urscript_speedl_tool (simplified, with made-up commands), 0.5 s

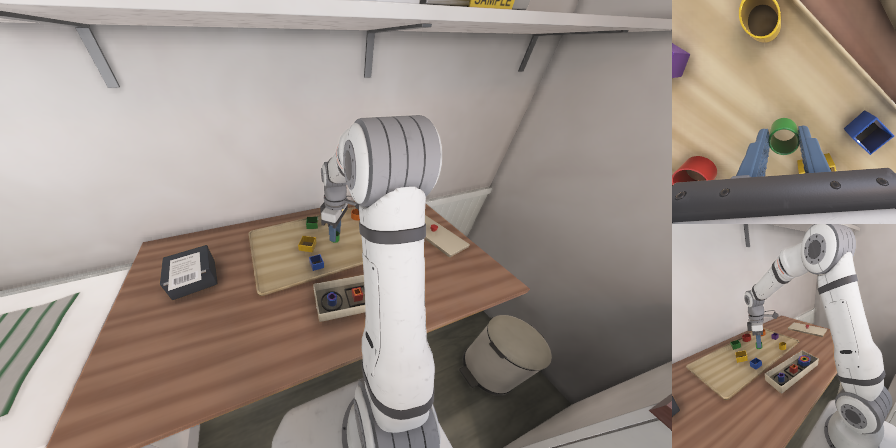R -3 503 580, 0 100 0, -38 0 -93, 32. Base. Camera 560, 0 62 78, 100 0 0

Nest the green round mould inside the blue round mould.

speedl(in_tool([0.066, 0.179, -0.056, 0.01, 0.00, 0.05]), a=5)
rq_move(187)
set_base([0.000, 0.000, 0.000])
